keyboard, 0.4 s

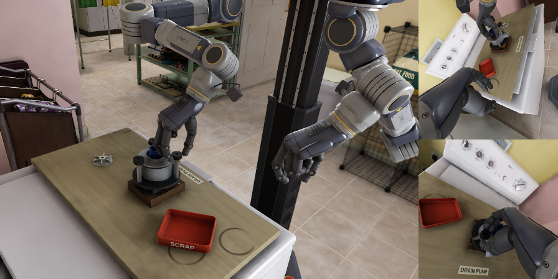R -47 423 670, 0 100 -1, -85 -1 -53, 28, tips 15 25 125, 24 68 125, 6 68 125, -10 40 64, -21 40 58. L 209 395 565, 0 100 0, 100 0 0, 27, tips 15 -26 124, 24 -68 125, 6 -68 125, -10 -40 66, -21 -39 59. Base. Camera 567, 4 49 87, 100 -7 0

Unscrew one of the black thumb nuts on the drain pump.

R> e1 ring 0 0 1 L> a1 w1
